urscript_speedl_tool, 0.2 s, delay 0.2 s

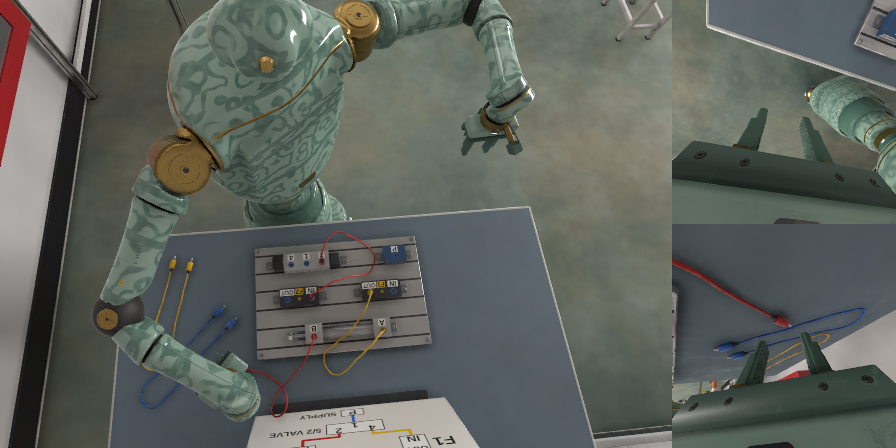R -290 1046 1, -53 80 27, -57 -11 -81, 46. L 372 884 524, 1 100 -1, -99 0 -15, 46. Base. Camera 1904, 2 94 34, 100 -2 0

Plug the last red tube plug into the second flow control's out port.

speedl(in_tool([0.015, -0.004, 0.010, -0.54, -0.50, -0.83]), a=5) # right
rq_move(149) # right
speedl(in_tool([0.000, 0.000, 0.000, 0.00, 0.00, 0.00]), a=5) # left
rq_move(149) # left
set_base([0.000, 0.000, 0.00])
